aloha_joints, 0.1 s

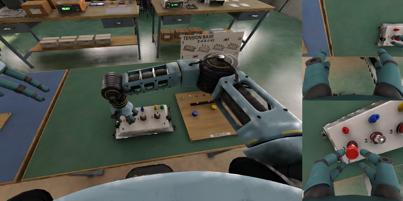R joints 88 4 -97 94 -92 83 20, 372 79 96, 0 0 -100, -34 -94 0, 32, tips 18 -24 131, 19 24 131, -19 24 131, -19 -24 131. L joints 103 80 -74 113 -75 116 -53, 378 362 310, 0 0 -100, 0 -100 0, 112, tips 19 66 131, 19 -66 131, -19 -66 131, -19 66 131. Torso joints 688. Base. Camera 125 -7 570, 57 -8 -82, -13 -99 0
[1.805, 1.388, -1.290, 1.967, -1.316, 2.021, -0.927, 1.00, 0.019, 0.066, 0.131, 0.019, -0.066, 0.131, -0.019, -0.066, 0.131, -0.019, 0.066, 0.131, 1.545, 0.062, -1.700, 1.642, -1.609, 1.441, 0.356, 0.29, 0.018, -0.024, 0.131, 0.019, 0.024, 0.131, -0.019, 0.024, 0.131, -0.019, -0.024, 0.131, 0.688, 0.000, 0.000, 0.000]

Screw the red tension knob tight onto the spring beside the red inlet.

[1.805, 1.388, -1.290, 1.967, -1.317, 2.021, -0.927, 1.00, 0.019, 0.066, 0.131, 0.019, -0.066, 0.131, -0.019, -0.066, 0.131, -0.019, 0.066, 0.131, 1.552, 0.099, -1.708, 1.682, -1.607, 1.434, -0.261, 0.29, 0.018, -0.024, 0.132, 0.019, 0.024, 0.130, -0.019, 0.023, 0.130, -0.019, -0.023, 0.130, 0.688, 0.000, 0.000, 0.000]
